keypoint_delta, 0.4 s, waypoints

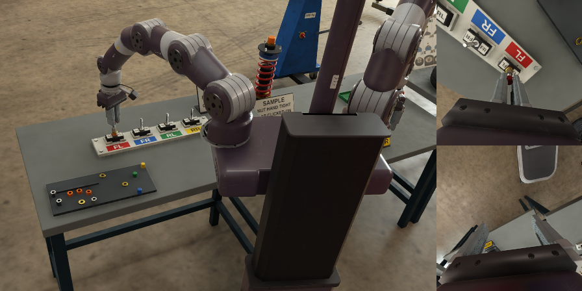R 606 784 1208, 0 100 0, -99 0 -12, 94. L -291 911 1305, 1 100 0, -54 0 -84, 13. Base. Camera 1013, 6 60 80, 100 -9 0

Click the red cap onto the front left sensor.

R500500500500500499500500499 L501505500506500511492501489 B500499500
